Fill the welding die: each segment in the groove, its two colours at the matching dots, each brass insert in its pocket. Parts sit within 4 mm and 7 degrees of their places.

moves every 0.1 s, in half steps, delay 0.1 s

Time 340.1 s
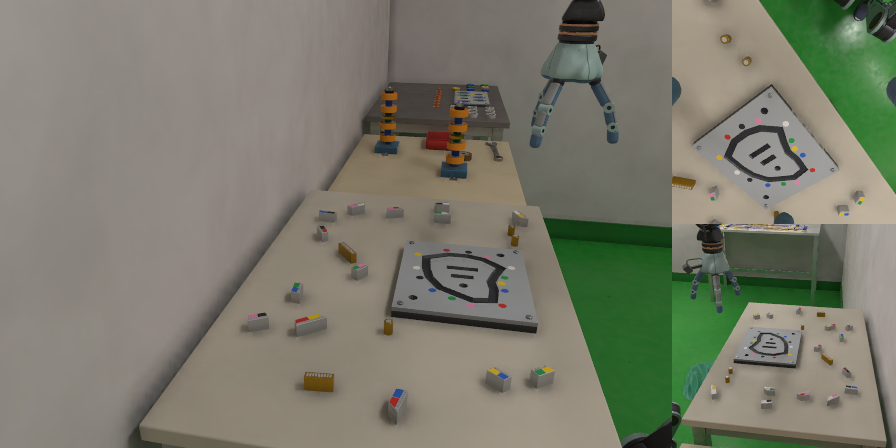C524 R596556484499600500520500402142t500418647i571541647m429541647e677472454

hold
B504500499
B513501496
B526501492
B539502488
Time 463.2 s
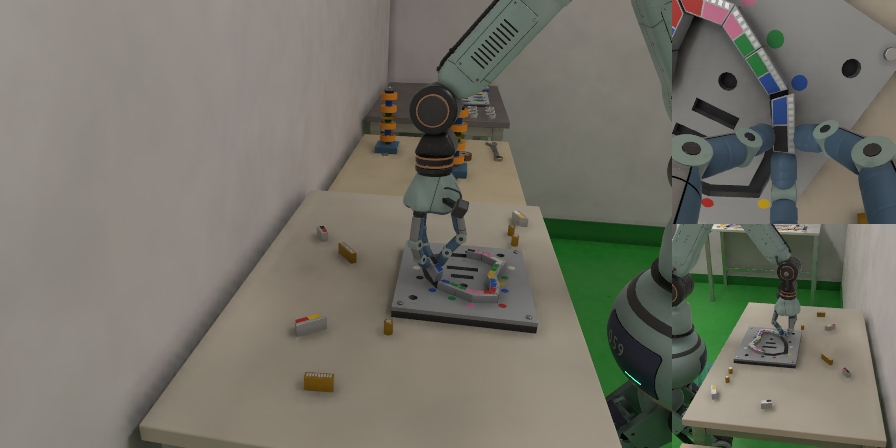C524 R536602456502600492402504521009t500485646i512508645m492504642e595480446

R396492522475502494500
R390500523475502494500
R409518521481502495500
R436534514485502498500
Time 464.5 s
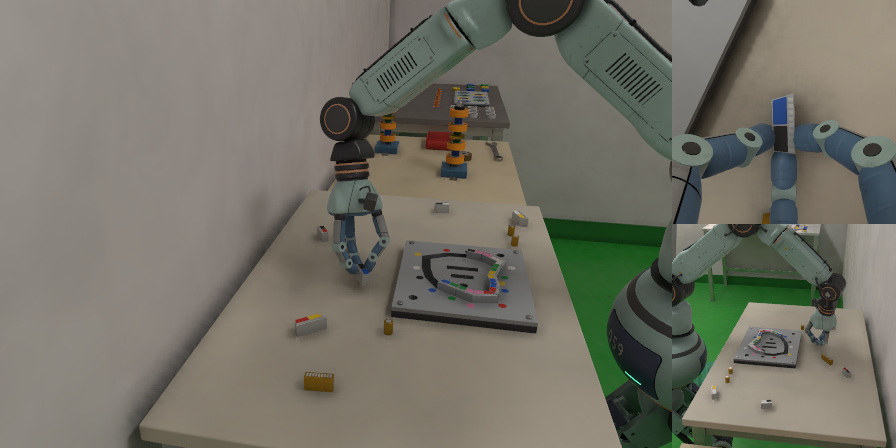C524 R509610461508595471403514521009t500485646i512508646m492504642e572500457

R502510499
R500510500
R500508500
R500508500
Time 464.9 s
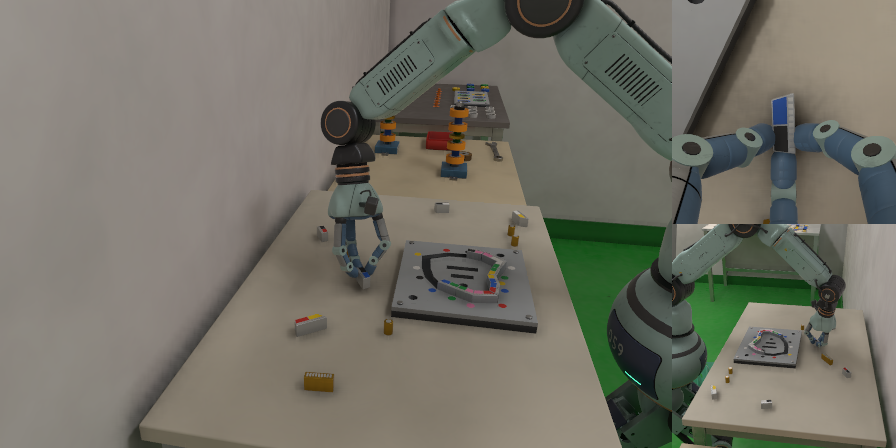C524 R509612461508595471403514521009t500485646i513508646m492504643e572501457

R500508500
R500508500
R500506500
hold
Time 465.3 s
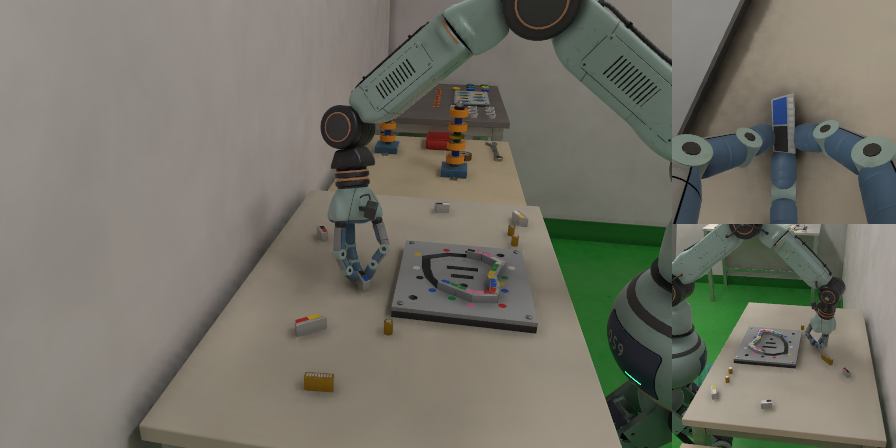C524 R509613461508595471403514521009t500485646i513508646m492504643e571502457

R500500500
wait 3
Rt501510495m502498499
hold
Rt500506497i494493496m501499499
Rt500501500i499499500m500500499
Rt500498500i502501500m498501500
Rt500496500i503502500m496502501
Rt500494500i505502500m494504502
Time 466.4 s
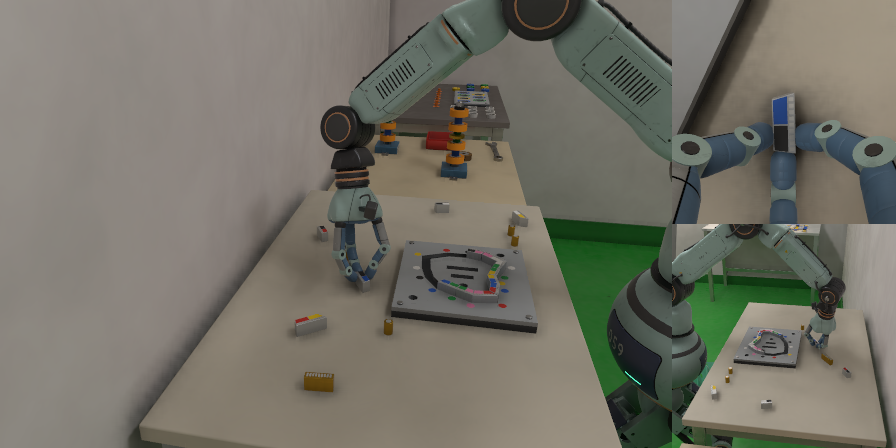C524 R509613461508595471403514521012t500483646i514509646m491504642e571502457

Rt500494500i506502500m492505502
Rt500496500i504502500m493505502
Rm494503502
R500498500i501500501m496502502
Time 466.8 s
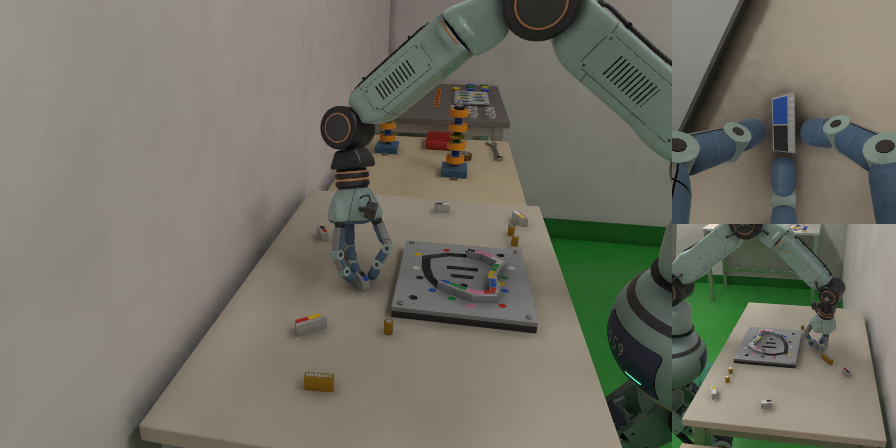C524 R509613461508595471403514521026t500477646i519511646m484510645e571502457

R500494500
R500484500t500500501m499501501
R500472500
R501466497503500501500
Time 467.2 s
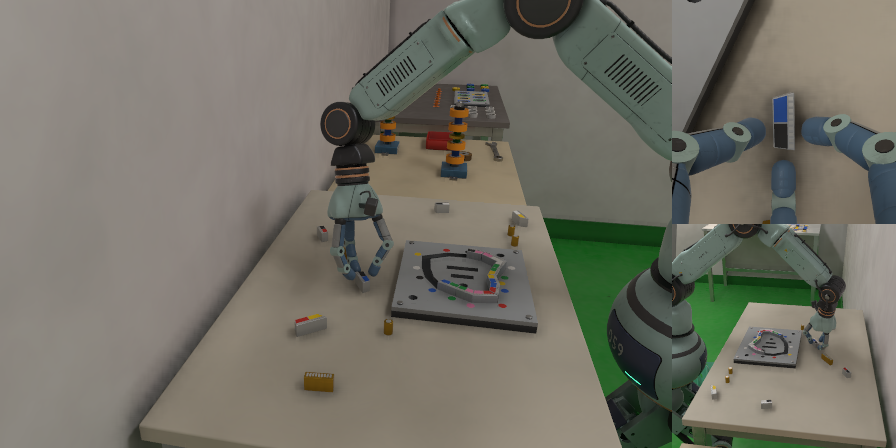C524 R509610461508595471403514521029t500477647i520511647m481511647e572500457

R501470494511500503500
R503480493522498505500
R502490492530498507500
R503496489533500508500
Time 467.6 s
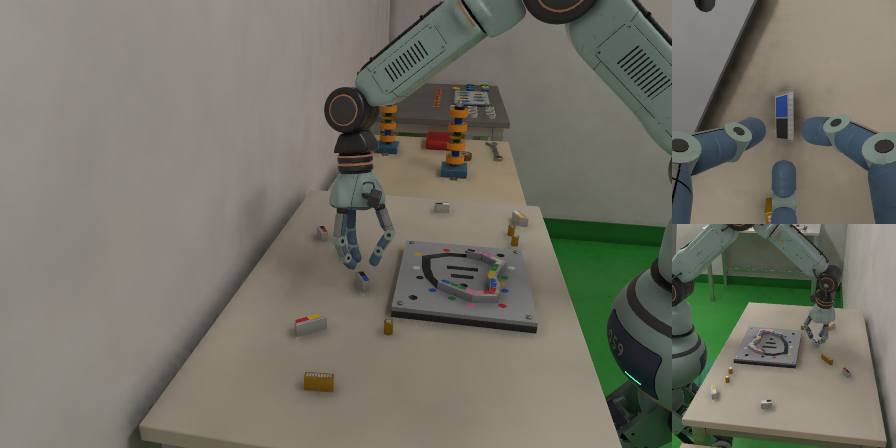C524 R509605460504599485403508522029t500477647i520511647m481511647e577495452

R502500492526500508500
R501500494518498506500
hold
R500500500503500501500
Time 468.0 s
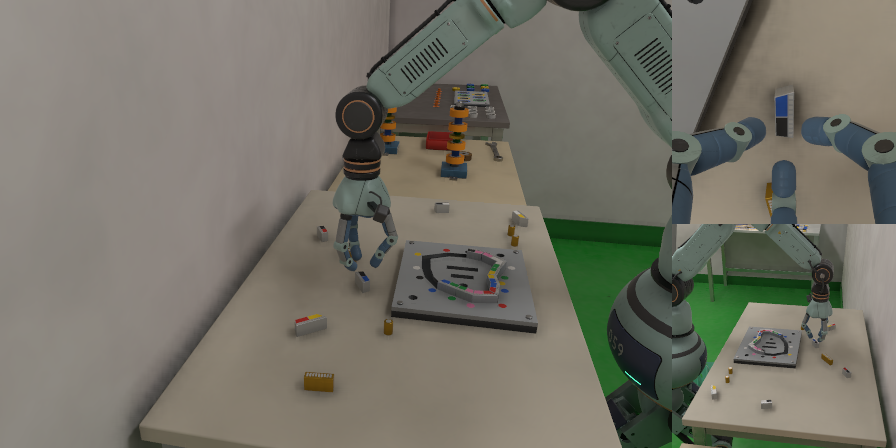C524 R509605459500600499402501522029t500477647i520511647m481511647e579492447

R500500500
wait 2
R500508500502500499500
R500516500
R499524498501498502500
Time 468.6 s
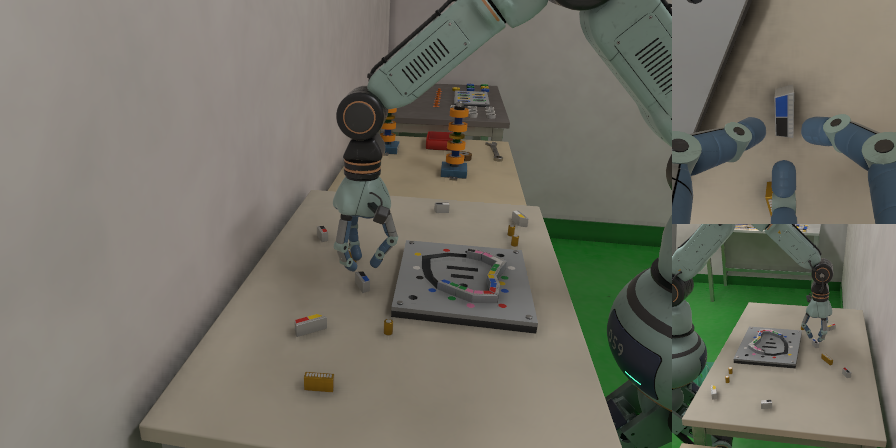C524 R509606459501600500402501522029t500477647i520511647m481511647e579492447

R499528498501498502500
R500526500
R500520500
R500512500
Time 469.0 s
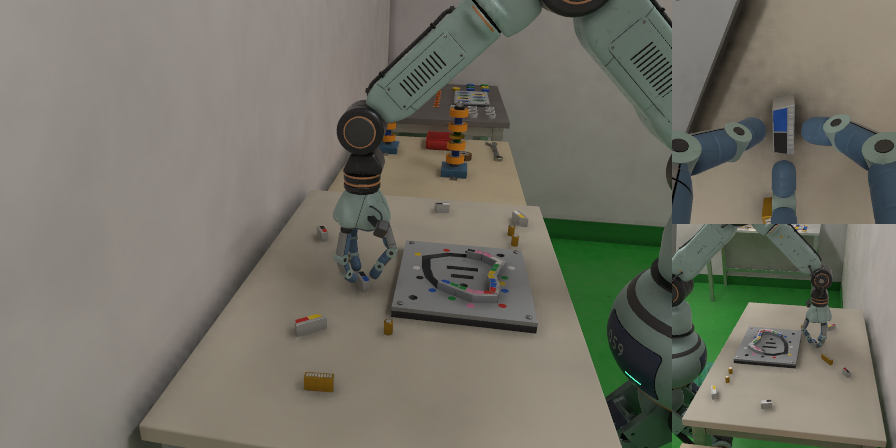C524 R509611459500600500402500521029t500477647i520511647m481511647e577494447

hold
hold
Rt500506500i495497500m504497500
hold
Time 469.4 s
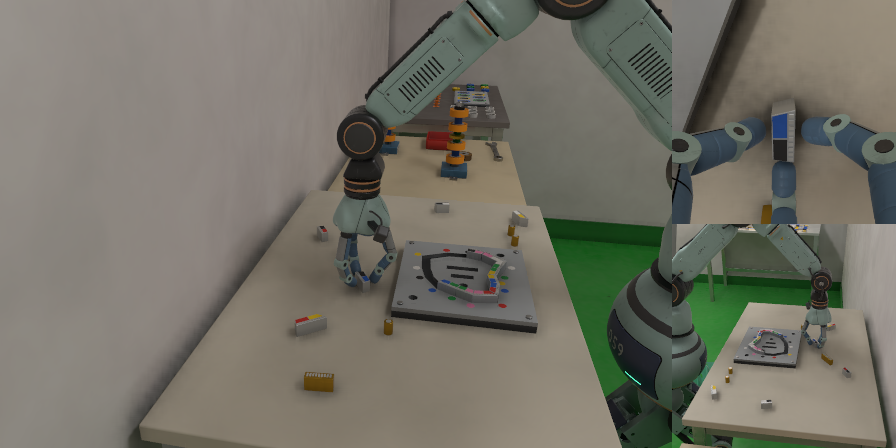C524 R509613459500600500402500521028t500478647i519511647m481511647e576495447

Rt500506500i495497500m505497500
Rt500505500i495498500m505498500
Rt500504498i495498498m504498498
Rt500507497i491495495m508496496
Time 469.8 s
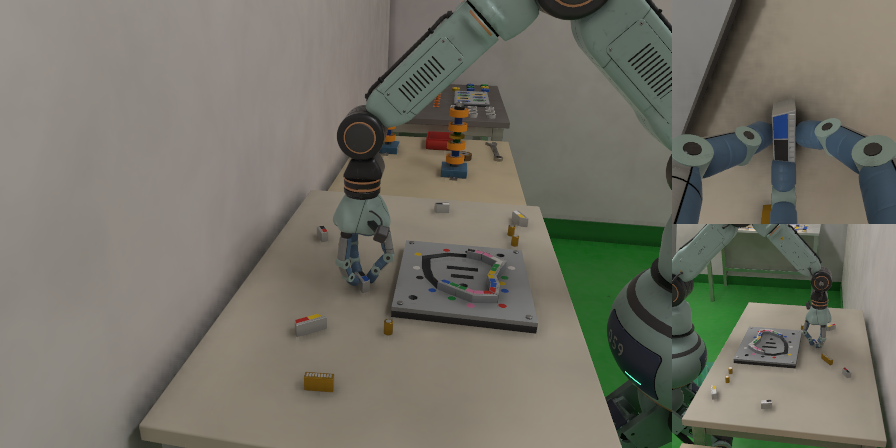C524 R509613459500600500402500521017t500484647i514509647m486508647e576495447

Rt500509495i488492492m511493493
hold
R500498500t500509496
R500494500t500509496m510495495
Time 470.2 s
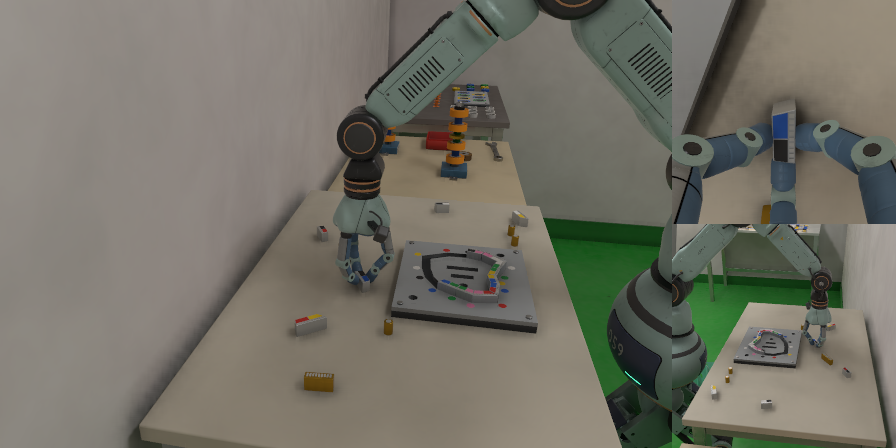C524 R509613459500600500402500521014t500485646i513508646m487507645e576495447

R500488500
R501474502t500510495
R506462501i489492493m511494494
R522454498
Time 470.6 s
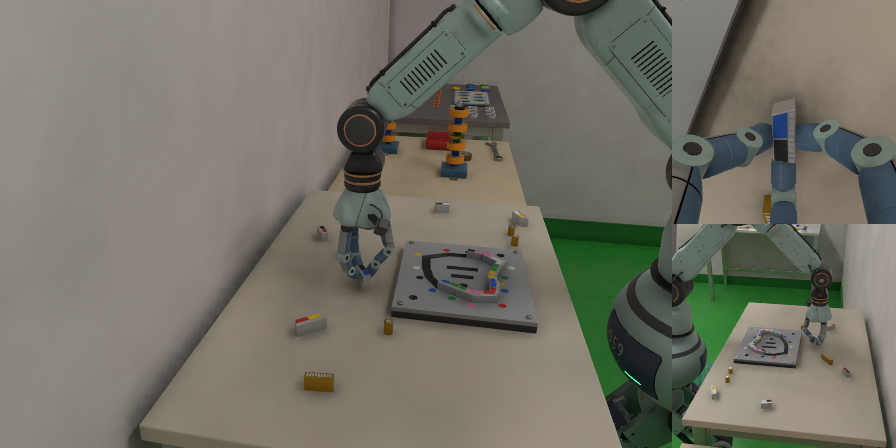C524 R510607459500600500402500521014t500485646i513508646m487507645e579492447

R541456494499500498500
R567470491496500498500
R588486490494500499500
R597496489494502499500
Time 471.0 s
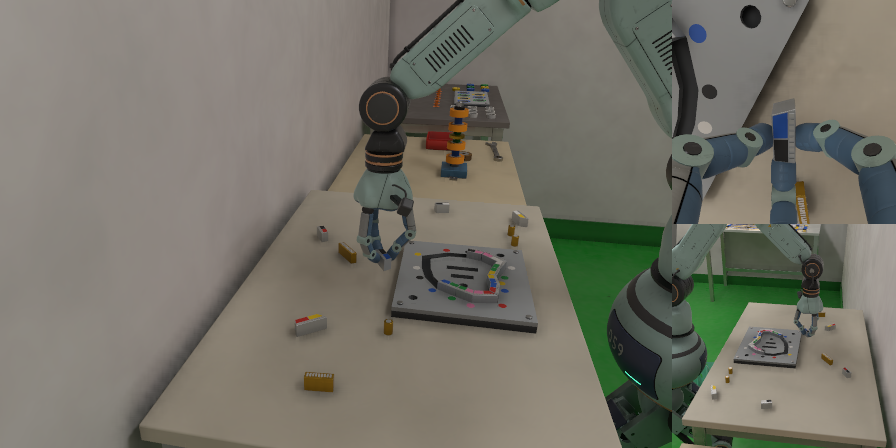C524 R523601457500600498402501521013t500485646i513508646m487507645e590483446

R590504489496500498500
R570510492496500498500
R546510495
R522508498
